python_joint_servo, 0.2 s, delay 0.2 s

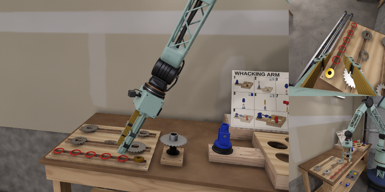R joints -59 38 112 66 25 68, 340 760 78, -17 46 -87, 94 34 -1, 61. Torso joints 37. Base. Camera -468 508 519, 94 19 -27, 20 -98 1
arm.servo_j([-1.023, 0.666, 1.958, 1.158, 0.437, 1.194])
arm.gripper.move(0.061)
torso.move(0.037)
base.move(0.000, 0.000, 0.000)

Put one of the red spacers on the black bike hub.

arm.servo_j([-1.020, 0.683, 1.973, 1.251, 0.426, 1.091])
